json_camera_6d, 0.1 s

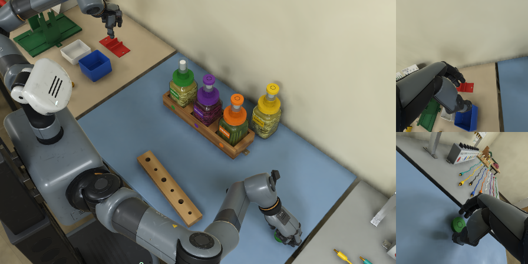R 263 314 1240, -2 60 80, 78 51 -36, 50, tips 17 14 123, 27 80 125, 6 81 125, -13 40 66. L -306 -378 1456, 0 59 81, -16 80 -58, 48, tips 17 -14 124, 26 -78 125, 6 -79 125, -13 -40 66. Base. Camera 1207, 1 -59 -81
{"right": {"position": [0.263, 0.314, 1.240], "rotation": [0.621, -0.618, 0.482, 0.783, 0.509, -0.357], "gripper": 0.050, "thumb": [0.017, 0.014, 0.123], "index": [0.027, 0.080, 0.125], "middle": [0.006, 0.081, 0.125], "ring": [-0.013, 0.040, 0.066]}, "left": {"position": [-0.306, -0.378, 1.456], "rotation": [0.987, 0.134, -0.092, -0.162, 0.798, -0.580], "gripper": 0.048, "thumb": [0.017, -0.014, 0.124], "index": [0.026, -0.078, 0.125], "middle": [0.006, -0.079, 0.125], "ring": [-0.013, -0.040, 0.066]}, "base": [0.000, 0.000, 0.000]}

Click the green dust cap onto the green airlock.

{"right": {"position": [0.264, 0.320, 1.246], "rotation": [0.622, -0.618, 0.481, 0.783, 0.509, -0.358], "gripper": 0.041, "thumb": [0.017, 0.019, 0.123], "index": [0.027, 0.075, 0.125], "middle": [0.006, 0.076, 0.125], "ring": [-0.013, 0.040, 0.067]}, "left": {"position": [-0.307, -0.378, 1.456], "rotation": [0.987, 0.134, -0.092, -0.162, 0.798, -0.581], "gripper": 0.047, "thumb": [0.017, -0.015, 0.124], "index": [0.026, -0.078, 0.125], "middle": [0.006, -0.079, 0.125], "ring": [-0.013, -0.040, 0.066]}, "base": [0.000, 0.000, 0.000]}
